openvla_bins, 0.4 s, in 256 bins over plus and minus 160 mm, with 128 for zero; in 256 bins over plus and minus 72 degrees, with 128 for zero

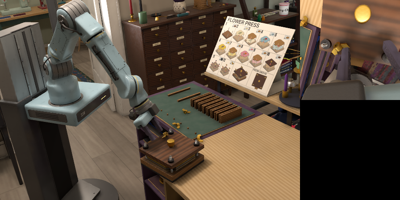R 33 110 1335, 55 82 17, -44 46 -77, 52. Base. Camera 788, -10 -90 -42

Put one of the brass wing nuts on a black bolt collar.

121 129 158 111 123 88 184 128 128 128
